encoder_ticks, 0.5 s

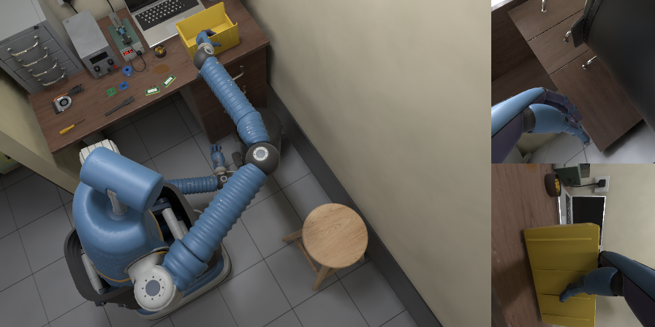R joints 112 -18 -93 74 47 -37 7, 693 579 828, 67 26 -70, -17 97 20, 0, tips 14 33 145, 24 47 143, 5 48 142, -10 48 137. L joints 6 12 -20 91 -70 -93 114, 520 388 206, 28 61 -74, -6 -76 -65, 25, tips 15 -22 144, 23 -61 142, 6 -61 142, -11 -62 138. Torso joints 132. Camera 339 -466 2155, 13 34 -93, 87 -49 -6
3319,1847,995,2892,2579,1625,2124,0,14,33,145,24,47,143,5,48,142,-10,48,137,2118,2183,1818,3087,1249,993,3346,25,15,-22,144,23,-61,142,6,-61,142,-11,-62,138,132

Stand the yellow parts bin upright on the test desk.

3287,1845,1013,2884,2584,1610,2089,0,19,62,140,21,35,138,5,44,140,-9,35,128,2118,2183,1818,3087,1249,993,3346,25,15,-22,144,23,-62,142,5,-62,142,-11,-62,138,132
